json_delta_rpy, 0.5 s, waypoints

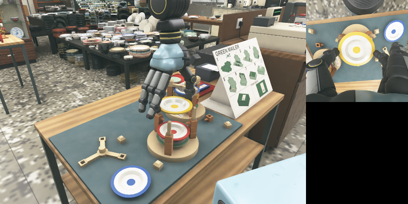R 571 95 182, -12 -4 -99, -26 96 0, 101, tips 0 -64 176, 30 105 172, 0 60 178, -30 95 176. Camera 54 342 480, 83 -29 -47, -33 -94 0

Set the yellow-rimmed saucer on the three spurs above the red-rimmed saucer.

{"arm": {"position": {"x": 0.6, "y": -1.2, "z": -45.9}, "rotation": {"roll": 1.1, "pitch": 0.1, "yaw": 0.0}, "grip": 0.56, "thumb": {"thumb_x": 0.0, "thumb_y": 12.6, "thumb_z": 0.4}, "index": {"index_x": 0.0, "index_y": 2.0, "index_z": -2.0}, "middle": {"middle_x": 0.0, "middle_y": -19.8, "middle_z": -0.8}, "ring": {"ring_x": 0.0, "ring_y": 0.1, "ring_z": -0.1}}}
